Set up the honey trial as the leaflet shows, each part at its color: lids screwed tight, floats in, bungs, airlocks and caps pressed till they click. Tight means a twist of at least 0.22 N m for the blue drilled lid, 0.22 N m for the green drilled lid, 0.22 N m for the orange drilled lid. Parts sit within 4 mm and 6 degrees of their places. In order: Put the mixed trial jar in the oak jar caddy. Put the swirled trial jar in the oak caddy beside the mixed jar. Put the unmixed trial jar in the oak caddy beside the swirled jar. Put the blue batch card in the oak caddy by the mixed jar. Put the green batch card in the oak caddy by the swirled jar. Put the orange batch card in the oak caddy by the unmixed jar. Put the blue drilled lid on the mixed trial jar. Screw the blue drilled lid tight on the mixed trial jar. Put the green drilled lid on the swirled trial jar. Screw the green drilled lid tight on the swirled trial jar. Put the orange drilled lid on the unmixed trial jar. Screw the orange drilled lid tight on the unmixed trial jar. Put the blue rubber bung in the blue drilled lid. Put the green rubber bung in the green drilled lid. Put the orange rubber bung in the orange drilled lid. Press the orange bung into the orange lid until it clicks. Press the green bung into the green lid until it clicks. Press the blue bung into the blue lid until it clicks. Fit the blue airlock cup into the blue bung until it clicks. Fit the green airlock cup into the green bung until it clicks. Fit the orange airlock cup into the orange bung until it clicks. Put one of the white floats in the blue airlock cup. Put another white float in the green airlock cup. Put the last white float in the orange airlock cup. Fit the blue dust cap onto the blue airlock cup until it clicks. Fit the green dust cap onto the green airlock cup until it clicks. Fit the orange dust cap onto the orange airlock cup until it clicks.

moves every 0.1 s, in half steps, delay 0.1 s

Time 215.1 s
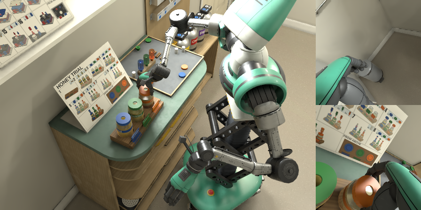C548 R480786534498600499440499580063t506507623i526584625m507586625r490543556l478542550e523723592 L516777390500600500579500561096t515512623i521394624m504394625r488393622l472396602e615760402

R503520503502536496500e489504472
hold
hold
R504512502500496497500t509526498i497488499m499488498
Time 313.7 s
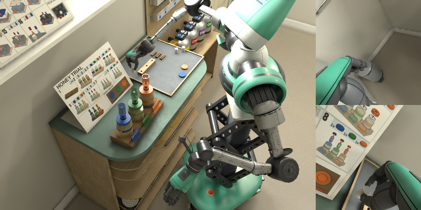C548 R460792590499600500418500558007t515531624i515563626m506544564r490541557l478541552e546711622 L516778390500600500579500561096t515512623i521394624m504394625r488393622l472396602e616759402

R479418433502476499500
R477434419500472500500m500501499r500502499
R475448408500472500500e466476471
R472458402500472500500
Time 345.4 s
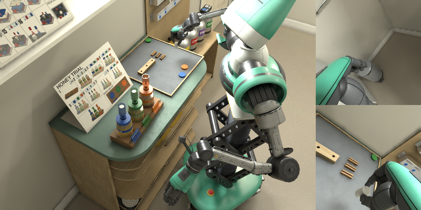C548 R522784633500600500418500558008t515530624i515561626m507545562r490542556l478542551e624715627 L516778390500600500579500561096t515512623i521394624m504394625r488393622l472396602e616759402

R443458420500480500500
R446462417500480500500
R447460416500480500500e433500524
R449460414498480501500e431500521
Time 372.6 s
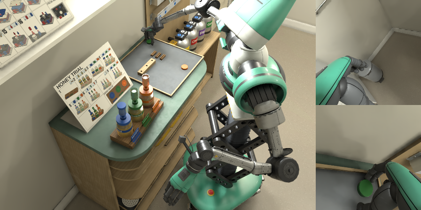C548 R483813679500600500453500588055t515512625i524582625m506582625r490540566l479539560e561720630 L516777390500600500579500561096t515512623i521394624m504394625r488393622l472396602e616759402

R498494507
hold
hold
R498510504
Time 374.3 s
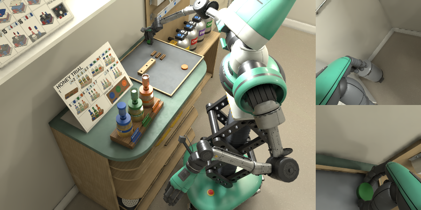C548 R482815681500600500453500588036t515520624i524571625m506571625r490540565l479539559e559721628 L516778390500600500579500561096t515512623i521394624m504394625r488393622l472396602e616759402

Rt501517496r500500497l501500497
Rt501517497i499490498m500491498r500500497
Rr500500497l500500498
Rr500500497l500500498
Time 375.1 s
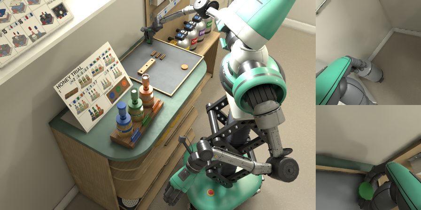C548 R482812681500600500453500588035t515521624i524570625m506571625r490541558l479540553e561720629 L515778390500600500579500561096t515512623i521394624m504394625r488393622l472396602e616759402

R498416464500494500500r500501498l500501498
R497412444500488500500
R496420429500482500500
R494428417499478498500r499502499l500501499
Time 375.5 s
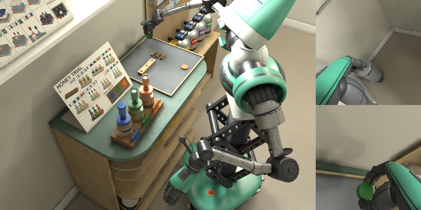C548 R481794670500600501446499584035t515521624i524570625m506571625r490541556l478541551e573713634 L516777390500600500579500561096t515512623i521394624m504394625r488393622l472396602e616759402

R492434412499476498500
R492440409497474500500
R492446406497474500500
R491448402499476498500
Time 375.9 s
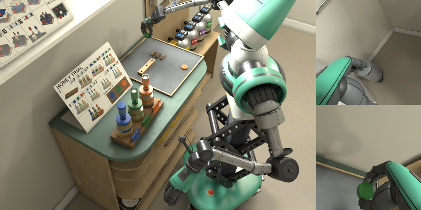C548 R480781650500600500431499573035t515521624i524570625m506571625r490543556l478542550e580711635 L516777390500600500579500561096t515512623i521394624m504394625r488393622l472396602e616759402

R491450399499476498500
R491454399499476498500
R491456399499474498500
R490458397499474498500
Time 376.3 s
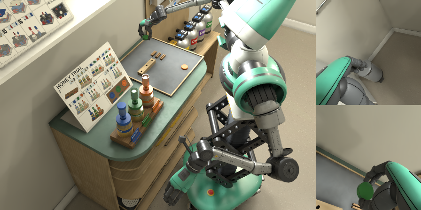C548 R478770628500600500419500559035t515521624i524570625m506571625r490543556l478542550e580710635 L516777390500600500579500561096t515512623i521394624m504394625r488393622l472396602e616759402

R491460396500476500500
R491462396498476501500
R491464396497476500500
R491468396499476498500
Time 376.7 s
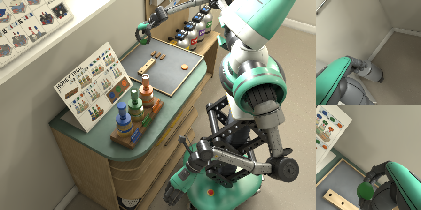C548 R476762606500600500410500543035t515521624i524570625m506571625r490543556l478542550e575710634 L516777390500600500579500561096t515512623i521394624m504394625r488393622l472396602e616759402

R491470396500476500500e454488490 Le500502500
R490474394500476500500
R490472394500476500500
R493480392499476498500
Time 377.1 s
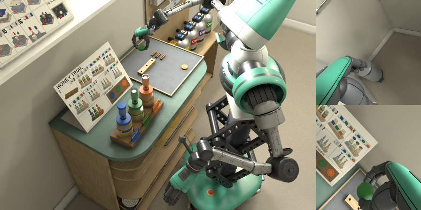C548 R474756583500600500404500526035t515521624i524570625m506571625r490543556l478542550e564707631 L516778390500600500579500561096t515512623i521394624m504394625r488393622l472396602e616759402

R491482393499476498500
R491484393500476500500
R490488392500476500500e436480466
R490490392498476501500e438482459 Le500506500
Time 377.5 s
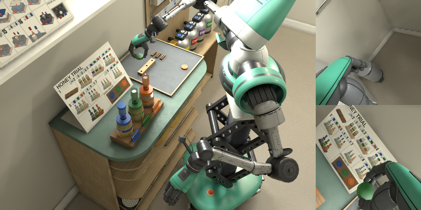C548 R472753559500600501400500508035t515521624i524570625m506571625r490543556l478542550e550704625 L516777390500600500579500561096t515512623i521394624m504394625r488393622l472396602e615759402

R490490392498476501500e438488453
R492492390500476500500e438490451
R493496392500476500500e440490444 Le502496499
R493500392499476498500e444498442
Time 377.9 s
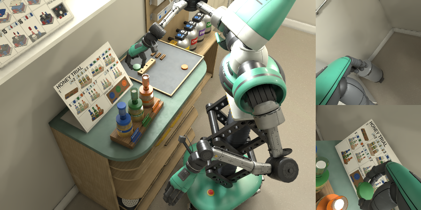C548 R471752536501600501400501490035t515521624i524570625m506571625r490543556l478542550e536702613 L516778390500600500579500561096t515512623i521394624m504394625r488393622l472396602e616760402

R489496390498476501500e447494437
R491508402498480501500e453502437
R494510420498484501500e465502448
R497512444498488501500
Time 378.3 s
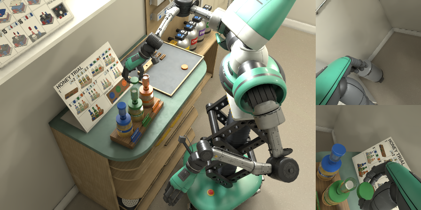C548 R469752514500600500403500475035t515521624i524570625m506571625r490543556l478542550e526701600 L516778390500600500579500561096t515512623i521394624m504394625r488393622l472396602e616759402

R499514472
R499510490
hold
hold
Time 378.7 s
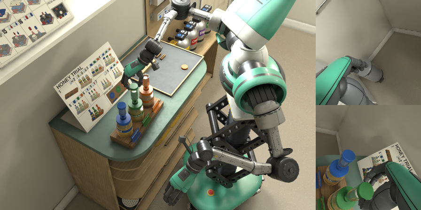C548 R468754510500600500404500473035t515521624i524570625m506571625r490543556l478542550e525702597 L516777390500600500579500561096t515512623i521394624m504394625r488393622l472396602e616759402

hold
R499514498497500500500
R499528498
R497528500
R500520500
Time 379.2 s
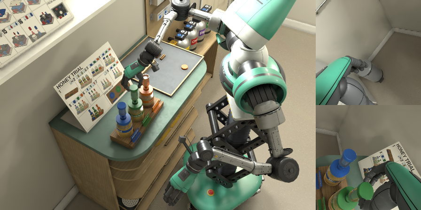C548 R468758510500600499404500473035t515521624i524570625m506571625r490543556l478542550e524705597 L516778390500600500579500561096t515512623i521394624m504394625r488393622l472396602e616759402

R500512500
hold
hold
Rt501522494i499489497m500490497l500500501
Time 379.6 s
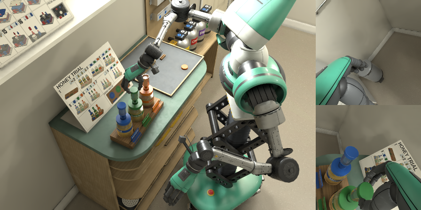C548 R468760510500600499404500473034t515521624i524570625m506571625r490543556l478542551e524705597 L516777390500600500579500561096t515512623i521394624m504394625r488393622l472396602e616759402

R500502500t503535488i498483495m500484494r500500501
R500508500t504541484i497479494m499481493
R500516500t504542483i497478493m499479492
R500522500r500500499
R498526501
R497526503
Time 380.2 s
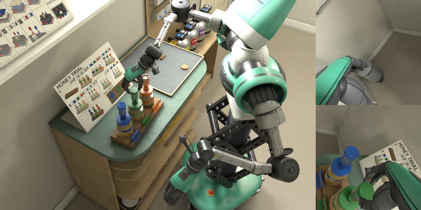C548 R468761510499600498404499473033t515522624i525569625m505570625r490543556l478542551e524706597 L516777390500600500579500561096t515512623i521394624m504394625r488393622l472396602e616759402

hold
hold
hold
R498514501
R498506501
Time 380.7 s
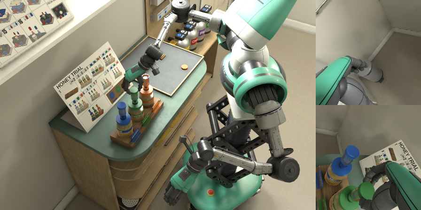C548 R468761510499600498404499473032t514522624i525569625m505570625r490543556l478542551e524706597 L516777390500600500579500561096t515512623i521394624m504394625r488393622l472396602e616759402

R498498501
R498492501e501488502
R498492501
hold
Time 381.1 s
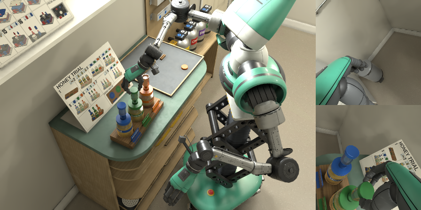C548 R468761510500600499404500473033t514522624i526569625m505570625r490543556l478542551e524705597 L515778390500600500579500561096t515512623i521394624m504394625r488393622l472396602e616759402

hold
Rt502522494i498489497m500489496
Rt500499500i500499500m500499500
Ri500501500m500501500
Rt500499500i500502500m500502500
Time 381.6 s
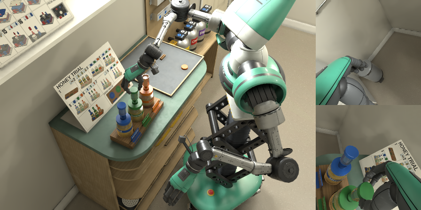C548 R468760510500600499404500473036t514519625i526570625m505571626r490543556l478542551e524705597 L515777390500600500579500561096t515512623i521394624m504394625r488393622l472396602e616759402

Rt500500499i500502500m500502500
Rt500499500i500503500m500503500
Rt500493500i499508500m500508500r500499504l501498502
Rt501492500i499509500m501508500l500499503
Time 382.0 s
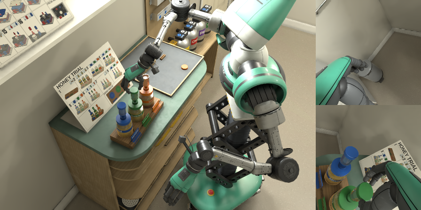C548 R468760510500600499404500473043t514517624i526574625m505575625r490543557l478541552e524705597 L516777390500600500579500561096t515512623i521394624m504394625r488393622l472396602e616759402

Rt501495500i498506500m501505500r500498507l501498505
Rt501499500l501499503
Rt500501500m501500500r500501503l501500502
Rr500500502l500500502
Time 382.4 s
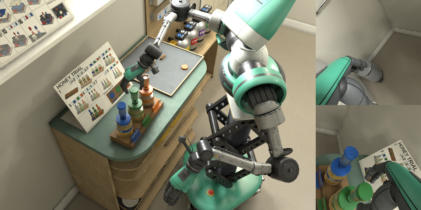C548 R468760510500600499404500473053t515512624i524580625m506580625r490542563l478540557e524705597 L516777390500600500579500561096t515512623i521394624m504394625r488393622l472396602e616759402

Rt500501500r500500502
Rl500500502
Rr500500501
Rr500499501l501500501
hold
R500488503t500499500i500502500m500502500
R501466510
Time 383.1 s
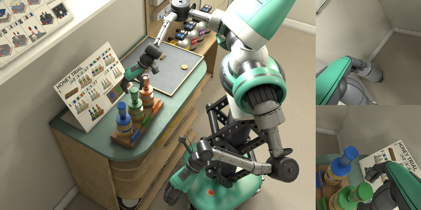C548 R468760510500600499404500473052t515513624i524580625m506580625r490540566l479540559e524705597 L516778390500600500579500561096t515512623i521394624m504394625r488393622l472396602e616759402

R504458531
R512470562
R518484596500504500500
R522496619e572504588
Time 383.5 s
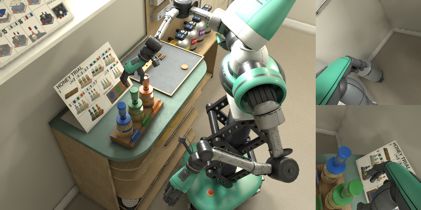C548 R469753519500600499404499473055t515512624i524582625m506582625r490540566l479540559e532703608 L516778390500600500579500561096t515512623i521394624m504394625r488393622l472396602e616759402

R525506629502504499500e585506588
R525510632502504499500e594510580
R531514630500504497500 Le500502500
R540520627500506497500
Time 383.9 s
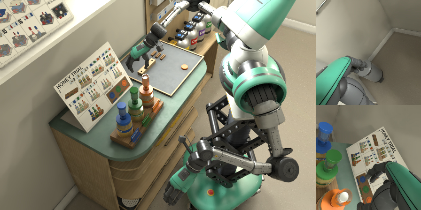C548 R475754548500600499403499476055t515512624i524582625m506582625r490540566l479540559e552706626 L515777390500600500579500561096t515512623i521394624m504394625r488393622l472396602e616758402

R549532622502506499500
R556530616
R568540608502504499500
R577546600502506499500
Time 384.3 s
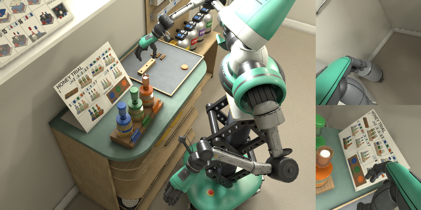C548 R486761574500600499402500480055t515512624i524582625m506582625r490540566l479540559e579710635 L515777390500600500579500561096t515512623i521394624m504394625r488393622l472396602e616759402

R583552592e633512503
R588556582500504500500e635510491
R594560574500506500500e626506474
R597560569e621490466
